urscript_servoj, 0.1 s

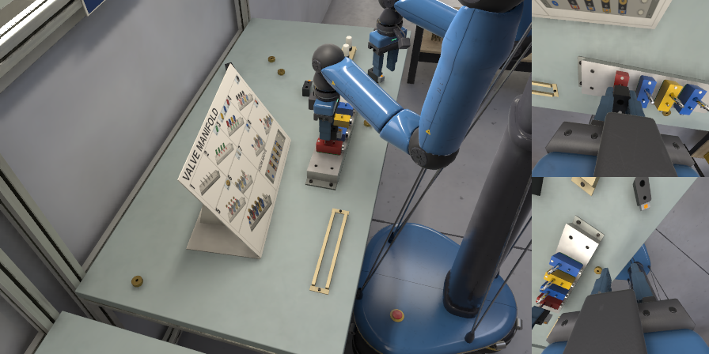R joints 8 -26 136 0 -109 36, 263 -241 140, 0 0 -100, -69 -72 0, 38. L joints -33 -1 109 0 -107 34, 368 29 107, 1 0 -100, 2 -100 0, 26. Torso joints 831. Base. Camera 147 945 953, 28 -62 -73, -94 -33 -9
servoj([0.1391, -0.4580, 2.3660, 0.0006, -1.9060, 0.6229]) # right
rq_move(153) # right
servoj([-0.5775, -0.0250, 1.8959, -0.0053, -1.8647, 0.5978]) # left
rq_move(185) # left
set_torso([0.831])
set_base([0.000, 0.000, 0.0000])

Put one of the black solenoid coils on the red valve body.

servoj([-0.5781, -0.0313, 1.8634, -0.0059, -1.8258, 0.5986]) # left
rq_move(255) # left
set_base([0.000, 0.000, -0.0005])
